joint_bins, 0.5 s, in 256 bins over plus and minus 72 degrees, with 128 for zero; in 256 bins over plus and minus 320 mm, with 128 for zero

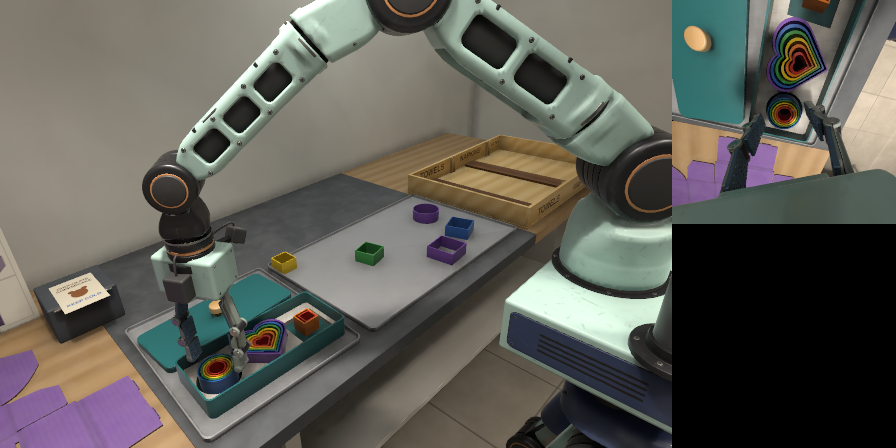R joints -42 48 8 83 -7 50 114, 420 425 63, 0 0 -100, -88 -48 1, 71. Torso joints 401. Base. Camera -110 632 535, 67 -60 -44, -68 -73 -6

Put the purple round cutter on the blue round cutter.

146 109 128 154 129 121 109 149 128 128 128 128
